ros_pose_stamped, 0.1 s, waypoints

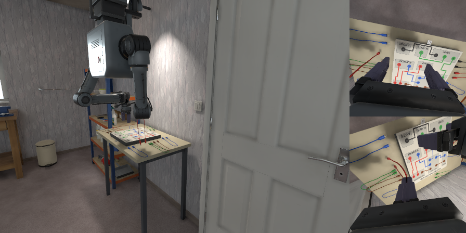R 288 185 1059, 22 34 -91, 11 92 37, 2. L 221 324 1012, 0 0 -100, 0 100 0, 94. Base. Camera -415 -1071 1355, 63 75 -20, 76 -65 2
right_pose: {position: {x: 0.2884, y: 0.1853, z: 1.0595}, orientation: {x: 0.073, y: 0.976, z: 0.183, w: 0.097}}
right_gripper: {position: 0.0024}
left_pose: {position: {x: 0.2205, y: 0.3240, z: 1.0115}, orientation: {x: 0.000, y: -1.000, z: 0.000, w: 0.000}}
left_gripper: {position: 0.0940}
base: {forward: 0.0000, left: 0.0000, turn_left: 0.000}

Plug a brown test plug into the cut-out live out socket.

right_pose: {position: {x: 0.2926, y: 0.1439, z: 1.0260}, orientation: {x: 0.073, y: 0.976, z: 0.183, w: 0.097}}
right_gripper: {position: 0.0001}
left_pose: {position: {x: 0.2210, y: 0.3239, z: 1.0121}, orientation: {x: 0.000, y: -1.000, z: 0.000, w: 0.000}}
